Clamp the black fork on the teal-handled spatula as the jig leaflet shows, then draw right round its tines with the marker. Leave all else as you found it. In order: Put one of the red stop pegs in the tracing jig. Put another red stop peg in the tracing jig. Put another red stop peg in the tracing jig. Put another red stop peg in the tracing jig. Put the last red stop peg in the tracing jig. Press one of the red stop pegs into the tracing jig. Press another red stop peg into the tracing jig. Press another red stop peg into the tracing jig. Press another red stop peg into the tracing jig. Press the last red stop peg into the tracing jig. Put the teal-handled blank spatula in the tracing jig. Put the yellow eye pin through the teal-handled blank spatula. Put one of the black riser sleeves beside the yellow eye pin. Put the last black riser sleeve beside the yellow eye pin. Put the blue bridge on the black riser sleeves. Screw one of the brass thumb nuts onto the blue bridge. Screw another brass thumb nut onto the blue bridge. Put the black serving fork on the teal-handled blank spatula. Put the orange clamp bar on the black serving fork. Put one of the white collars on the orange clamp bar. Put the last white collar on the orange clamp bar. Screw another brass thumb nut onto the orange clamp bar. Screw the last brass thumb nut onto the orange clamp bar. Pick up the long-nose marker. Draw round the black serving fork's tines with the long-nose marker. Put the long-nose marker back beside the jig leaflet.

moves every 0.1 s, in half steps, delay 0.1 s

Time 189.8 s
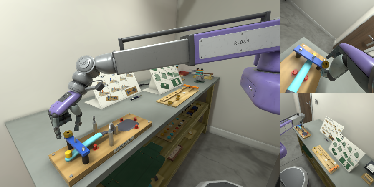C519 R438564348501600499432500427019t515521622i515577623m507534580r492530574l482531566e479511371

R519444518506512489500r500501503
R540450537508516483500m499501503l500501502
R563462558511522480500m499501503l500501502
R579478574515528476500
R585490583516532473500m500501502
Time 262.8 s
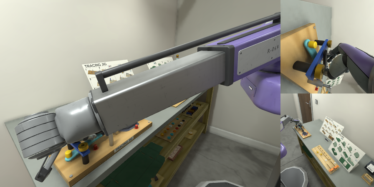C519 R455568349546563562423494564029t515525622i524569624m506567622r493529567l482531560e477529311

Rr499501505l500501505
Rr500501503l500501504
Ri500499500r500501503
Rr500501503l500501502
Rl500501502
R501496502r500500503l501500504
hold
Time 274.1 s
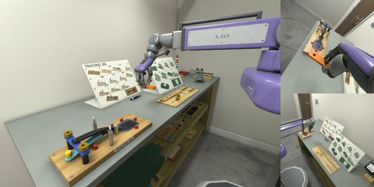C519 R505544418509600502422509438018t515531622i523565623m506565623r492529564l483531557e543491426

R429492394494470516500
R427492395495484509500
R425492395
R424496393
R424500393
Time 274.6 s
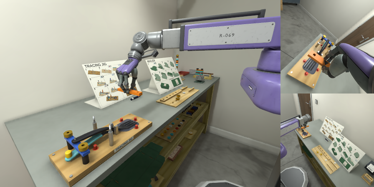C519 R485542390501600501436501423018t515531622i523565623m506565623r492529564l483531557e526491407

R423506394
R424516398
R432534410
R443548425
R467548455
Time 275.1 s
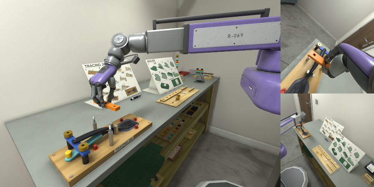C519 R466547364501600501436501424018t515531622i523565623m506565623r492529564l483531557e507494386

R487542482
R498526496
hold
hold
hold
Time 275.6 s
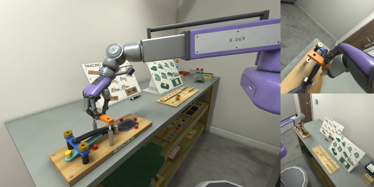C519 R462555360500600500435500424018t515531622i523565623m506565623r492529564l483531557e502502381

Rt499508497i500496499m499495498
hold
hold
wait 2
R503498503
Rt501508498
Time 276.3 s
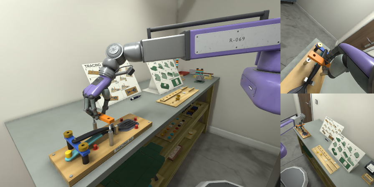C519 R462555360500600500435500424018t514531621i524564623m506565622r492529564l483531557e502502381

hold
hold
R504504500500502500500
R507510501498504501500
R507512501
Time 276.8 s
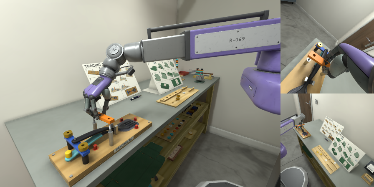C519 R463556360500600500435500424018t514531622i524564623m506564622r492529564l483531557e503502381

R503510501
R500512500
R503518501
R503522501
R503524501
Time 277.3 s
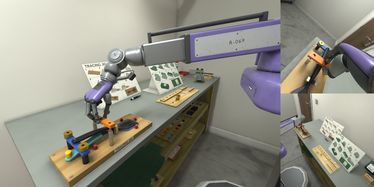C519 R463560360500600499434500425018t514531622i524564623m506564622r492529564l483531557e503506381

R503518501
R503510501t501506498i500497500m500497499r500500499
R501504502t500502500i500499500m500499500l500500501
R501502502t500499500i500500499m500501500r499500500l499500500
Ri500501500r499500500l501500500
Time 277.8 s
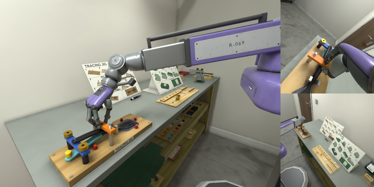C519 R463565360500600499434499425019t514531622i524565623m506565623r492529564l483531557e503510381

Rt500499500m500501500r500500499l501500500
Ri500501500m500501500r501500500l501500500
Rt500498500i500502500m500502500
hold
R503496501t500498500r499500502l500500502
R503490501m500501500r499501505l500500506
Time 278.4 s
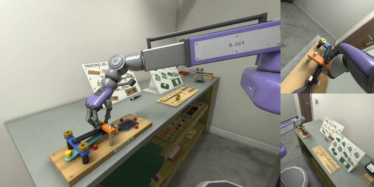C519 R463565360500600499434499425024t514528622i524567623m506567623r492529565l483531556e503510381

R503484501t501499500i500501500r499501505l500501510
R503482501t501499500l500501506
R503484501r500501503
R500490500i500501500r500501503l500500505
Rr500501503
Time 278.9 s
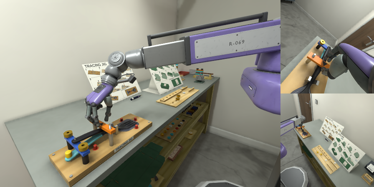C519 R463562360500600499434500425027t515527622i524568623m506568623r492530572l482531564e504508381

R503498501r500501503l500501505
Rr500501503
hold
Rt500496501i499505501m500498499
Rt500485502i497517500m499489495
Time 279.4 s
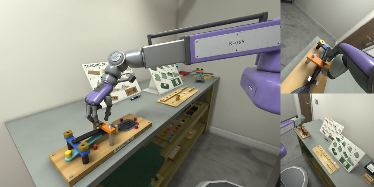C519 R463561360500600499434499425027t515527622i524569623m506568623r492532577l482532569e504507381

Rt500473502i497527498m499477482
Rt500471500i494528495m500473473l500500501
Rt500477498i494519495m500483475r500500501
Ri495509497m501491483
Rm501496493
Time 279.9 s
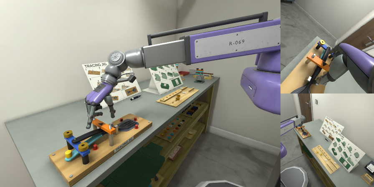C519 R463561360500600499434500425063t515493623i517602619m505540594r492532578l482532570e504507381

Rm501497494
R503498503t500501500i500499501
R514496516t501505500i500495502
R531496535t500509500i499492502
R552498562t500510500i499491503
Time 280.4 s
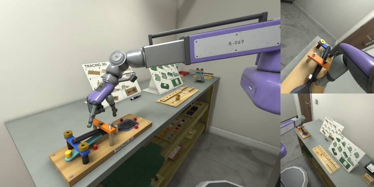C519 R465561362500600499434499425060t515493622i516600620m506536587r492532578l482532570e505507382

R570498583t500510499i500491501
R580498596t500510493i500491496
R586498600t500511488i500491491
R584498601t500509487i500491486
R584498601502498499500t501509490i501490488
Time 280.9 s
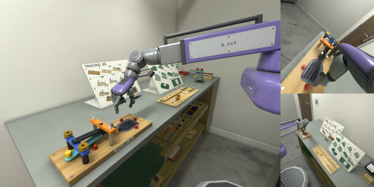C519 R484561385499600499434499425035t515511614i515585615m506536587r492532578l482532570e522507400

R586498600t501509493i502490492
R586498600t502510496i502490497
R587498602t500502500i500500499r500499499
R587498603t500506498i500496498m500499496r500499496l501500497
R587500602t500501499i500497500m499500500r499500500l501501501
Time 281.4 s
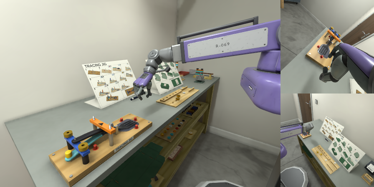C519 R507561411499600499434498425019t517521606i517574605m507536587r492531578l482532570e542506420

R587500602t500503498m500500501r500500501
R587498602i500498500m500501502r500500501l500500501
R587498602t501500500l500500501
R586500600t501500500
R587500602
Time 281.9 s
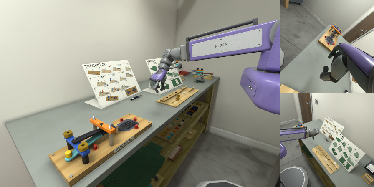C519 R530561438499600499434498425014t517524604i517570605m506536586r492531578l482532570e560506441

R587498602
R586498600503498497500
R584498601
R584498601
R586500600
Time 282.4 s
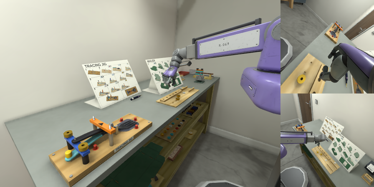C519 R553561464499600499435499424014t518525604i517570605m506536586r492531578l482532570e578506464

R585500598
R587502602
R587508602
R582520597
R577534590
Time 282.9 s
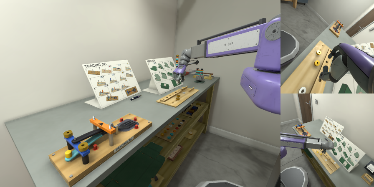C519 R576562490499600500435499424014t518525604i517570605m506536586r492531578l482532570e596508488

R559554570502498499500
R541568548
R521562523
R509542509
R501520502
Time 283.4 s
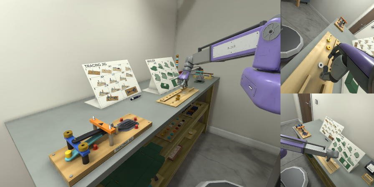C519 R588577504499600500436499424014t518525604i517570605m506536586r492531578l482532570e607520503

R499506498
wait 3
R500500500
hold
R499500498
hold
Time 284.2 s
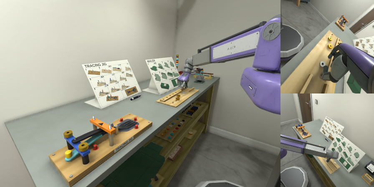C519 R588579504500600500436500424014t518525604i517570605m506536586r492531578l482532570e607522504

R499500498
hold
hold
R499508498
R499518498
R500526500
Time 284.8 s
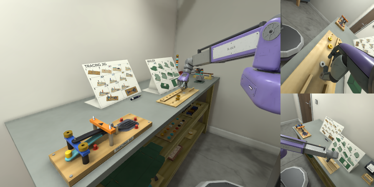C519 R587580504500600500436500424014t518525604i517570605m506536586r492531578l482532570e606523503

R500526500t500501500i500499500
R500524500t500505500i501496500
R499520498
R499512498t500504500i501496500
Ri500496500
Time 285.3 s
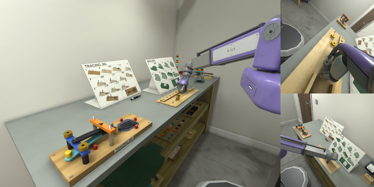C519 R587586504500600500436500424009t518528604i518567605m506536586r492531578l482532570e606529504

Rt500502500i500496500
Rt500502500i500496500
Rt500499500i500499500
Rt500500499i500498499m500499498r500499497l501500498
Rm500498496r500499496l501499497
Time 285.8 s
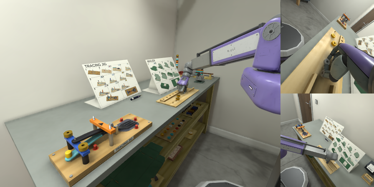C519 R587587504500600500436500424006t518530604i518565605m506536586r492531578l482532570e606529504

Rt500502499i500497499m500498496r500499496l502499496
R502496499m500498496r500499496l501500497
R500482500m500499496r500499496l501500497
R497464497t500502500
R486438484500498500500m500500498r500500497
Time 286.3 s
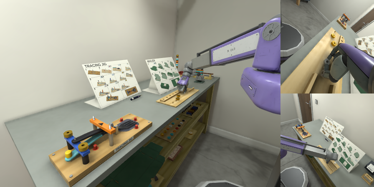C519 R587585504500600500436500424003t518531603i518564605m507534581r492530573l482531565e606528504

R473418468500496500500
R451418448500496500500
R429434429500494500500
R417454416498494501500
R411466408498494501500
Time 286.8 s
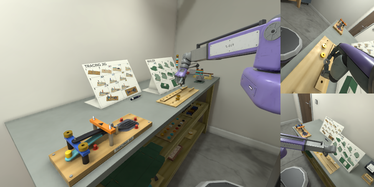C519 R577567494500600501438501421003t517531604i518564605m507534579r492530571l482531564e597512493

R410478406498494501500
R411484408500494500500
R409486407498494501500
R409486409499494503500
R409486407499494503500
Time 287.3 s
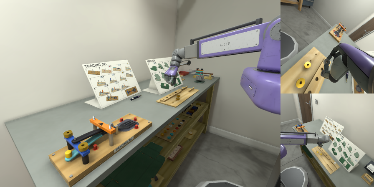C519 R553561469501600500443501418003t517531604i518564605m507534579r492530571l482531564e577507472

R409488407499494503500
R410488406498494501500
R409488407498494501500
R411488408499492503500
R409488409499492503500
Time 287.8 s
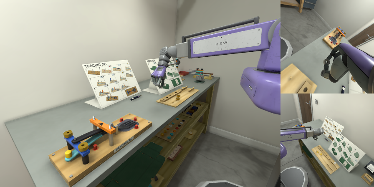C519 R529558445501600500448501415003t517531604i518564605m507534579r492530571l482531564e556504452

R409488409499494503500
R409486407499494503500
R411486408499494503500
R411488408498494501500
R409488407496494502500
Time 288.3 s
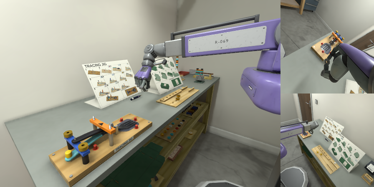C519 R505555420501600501454501411003t517531604i518564605m507534579r492530571l482531564e534501432

R409488409497494503500
R409486407499494503500
R410488411499494503500
R409490409499494503500
R409492409498494501500
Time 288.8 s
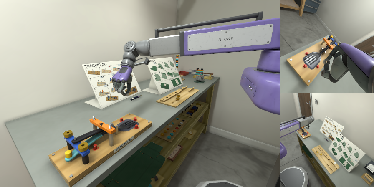C519 R480551396500600501459501409003t517531604i518564605m507534579r492530571l482531564e511499414

R409496409498494501500
R410502411499494503500
R421520421499496503500
R436536434499496503500
R463542462
